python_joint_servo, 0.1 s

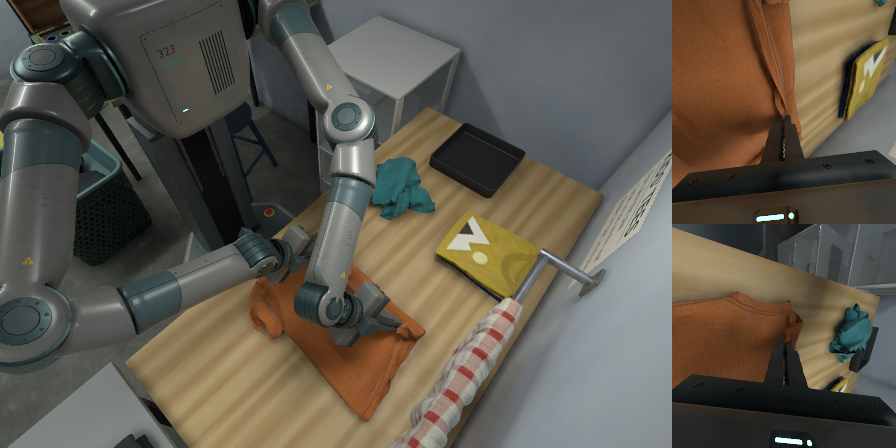R joints 78 40 -112 118 -106 30 -96, 472 -22 807, -1 64 -77, 9 76 64, 4. L joints 79 -15 -114 49 62 -89 60, 728 -39 803, 38 52 -77, 8 81 58, 3. Torso joints 708. Base. Camera 825 -340 1608, -39 43 -82, 74 67 0
right.servo_j([1.366, 0.698, -1.955, 2.062, -1.843, 0.517, -1.675])
right.gripper.move(0.004)
left.servo_j([1.376, -0.267, -1.988, 0.847, 1.074, -1.556, 1.055])
left.gripper.move(0.003)
torso.move(0.708)
base.move(0.000, 0.000, 0.000)

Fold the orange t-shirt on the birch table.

right.servo_j([1.371, 0.702, -1.955, 2.065, -1.830, 0.518, -1.682])
right.gripper.move(0.028)
left.servo_j([1.379, -0.270, -1.985, 0.843, 1.076, -1.559, 1.050])
left.gripper.move(0.028)
